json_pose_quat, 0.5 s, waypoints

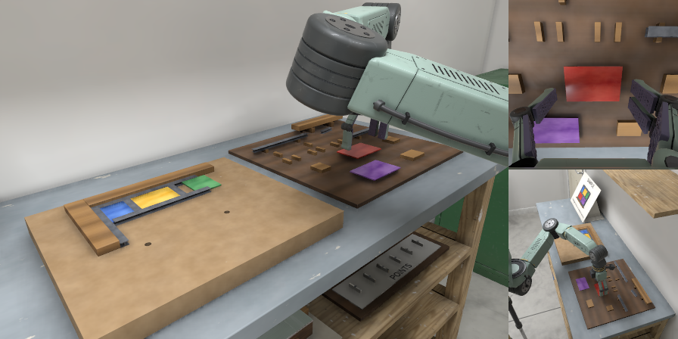R 646 -84 46, 7 -1 -100, 1 -100 1, 102. Base. Camera 174 593 313, 73 -57 -39, -62 -78 -3
{"arm": {"position": [0.646, -0.084, 0.046], "rotation": [0.007, 0.999, 0.004, 0.034], "gripper": 0.102}, "base": [0.000, 0.000, 0.000]}

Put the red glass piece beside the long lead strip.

{"arm": {"position": [0.649, -0.084, 0.028], "rotation": [0.002, 1.000, 0.004, 0.003]}}
